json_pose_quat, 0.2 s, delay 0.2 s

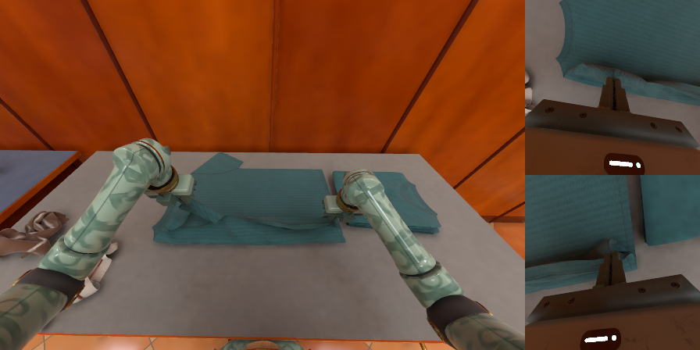R 476 -239 836, 21 0 -98, -1 -100 0, 2. L 466 229 941, 28 0 -96, 0 -100 0, 2. Base. Head 0 45. Camera 154 0 1360, 71 0 -71, 0 -100 0
{"right": {"position": [0.476, -0.239, 0.836], "rotation": [0.001, -0.994, 0.005, -0.108], "gripper": 0.002}, "left": {"position": [0.466, 0.229, 0.941], "rotation": [0.001, -0.990, -0.001, -0.142], "gripper": 0.002}, "base": [0.000, 0.000, 0.000], "head": [0.002, 0.787]}

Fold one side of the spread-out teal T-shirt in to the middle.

{"right": {"position": [0.476, -0.239, 0.837], "rotation": [0.001, -0.994, 0.006, -0.107], "gripper": 0.000}, "left": {"position": [0.466, 0.229, 0.942], "rotation": [-0.001, -0.990, -0.001, -0.141], "gripper": 0.000}}
